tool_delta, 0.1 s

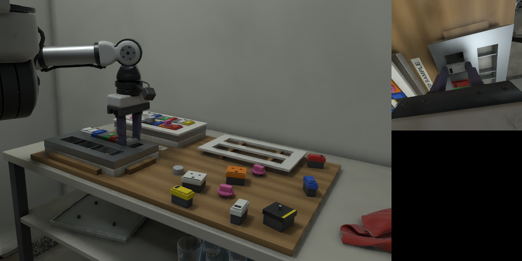R -164 268 846, 0 100 1, -53 1 -85, 44. Base. Camera 339, 1 27 96, 100 -5 0

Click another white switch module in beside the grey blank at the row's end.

R501500501499501500515 B500500500
